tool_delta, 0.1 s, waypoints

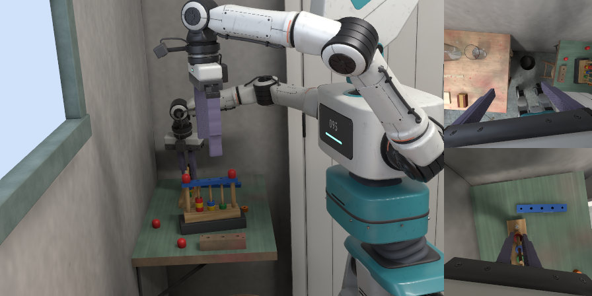R -154 682 1961, 5 99 16, 95 0 -30, 22. L -46 335 1186, 0 100 0, -21 0 98, 128. Base. Camera 750, -2 28 96, 100 6 0

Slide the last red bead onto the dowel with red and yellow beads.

R500500500500500501520 L500500500 B500500500
